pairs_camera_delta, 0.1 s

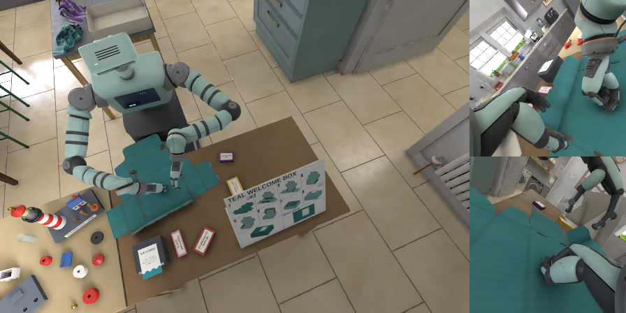R -350 166 1174, 15 31 94, 99 -4 -14, 0, tips 29 56 84, 17 36 53, 4 34 54. L -254 110 1075, 3 57 82, 7 -82 57, 57, tips 13 -4 105, 17 -74 105, 3 -75 105. Base. Camera 1878, -4 -45 -89

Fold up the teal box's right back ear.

R: position x=+1 y=+7 z=+11 rotation rx=-0.3 ry=-0.5 rz=+0.4 thumb thumb_x=-4 thumb_y=-6 thumb_z=+6 index index_x=+0 index_y=+0 index_z=+0 middle middle_x=+0 middle_y=+0 middle_z=+0 | L: position x=+7 y=-19 z=+12 rotation rx=-1.9 ry=+7.2 rz=+14.1 grip=+1 thumb thumb_x=+0 thumb_y=+0 thumb_z=+0 index index_x=+1 index_y=+0 index_z=+0 middle middle_x=+0 middle_y=+0 middle_z=+0 | base forward=+0 left=+0 turn_left=+0.0
